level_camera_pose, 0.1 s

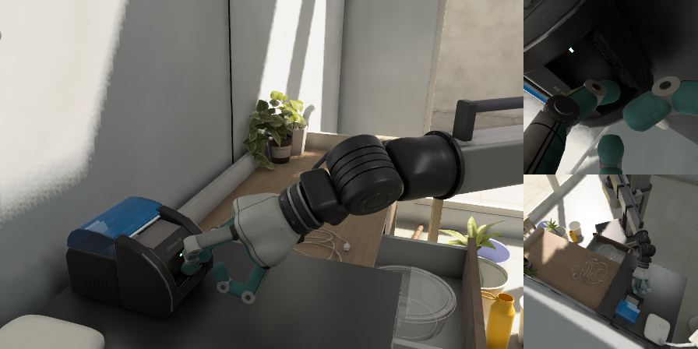R -90 335 529, -83 55 9, 9 29 -95, 9, tips 0 0 147, 17 9 109, -16 10 108. Camera 487, 0 37 93, 100 0 0
R478584382417555509509529405009t500500500i500500500m500500500

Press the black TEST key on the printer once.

R476584382417555510509529405010
